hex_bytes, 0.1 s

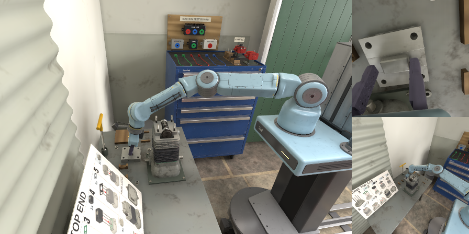R -186 644 795, -24 97 -4, -13 1 99, 48. Camera 691, 2 51 86, 100 -5 0

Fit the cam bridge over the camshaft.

7F57F18277F37FD7FDE4F
